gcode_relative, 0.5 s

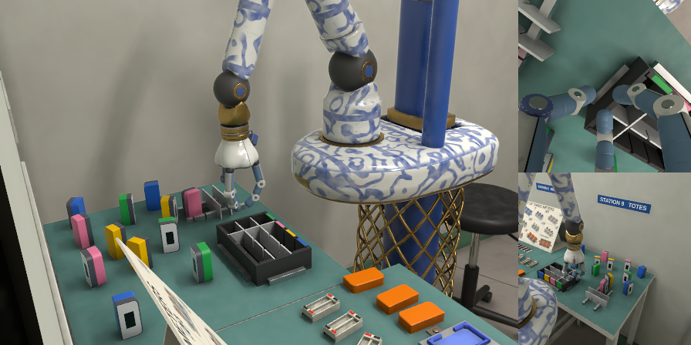R 388 39 76, 0 1 -100, -18 98 1, 21, tips 0 -19 147, 16 9 146, -16 9 147. Base. Camera 791 946 553, -41 -83 -38, -89 46 -4

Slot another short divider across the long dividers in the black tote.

G91 G1 X-8.3 Y-112.9 Z-3.8 A-0.6 B-0.3 C16.3 S21.9
